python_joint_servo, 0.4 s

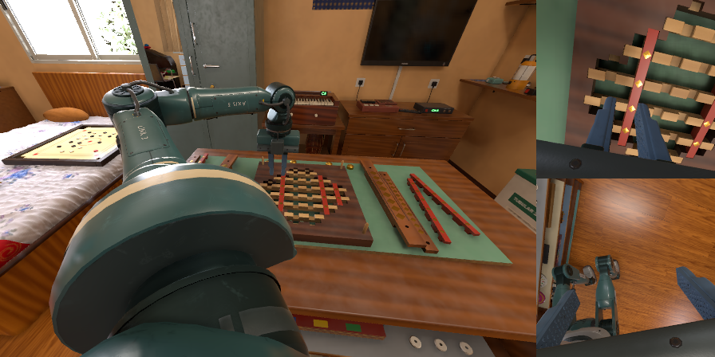R joints -7 130 35 98 -45 103 -151, 350 -329 1141, 0 0 -100, 0 -100 0, 110. L joints 54 107 -53 107 -81 89 63, 300 535 904, 1 1 -100, 86 -50 0, 23. Torso joints 285. Base. Head 66 35. Camera 66 80 1230, 34 75 -57, 91 -41 0
right.servo_j([-0.121, 2.275, 0.605, 1.718, -0.790, 1.806, -2.630])
right.gripper.move(0.110)
left.servo_j([0.945, 1.859, -0.928, 1.860, -1.405, 1.552, 1.097])
left.gripper.move(0.023)
torso.move(0.285)
base.move(0.000, 0.000, 0.000)
head.move(1.149, 0.607)

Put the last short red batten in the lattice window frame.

right.servo_j([-0.121, 2.276, 0.605, 1.717, -0.790, 1.806, -2.630])
left.servo_j([1.011, 2.057, -1.107, 1.727, -1.385, 1.431, 0.769])
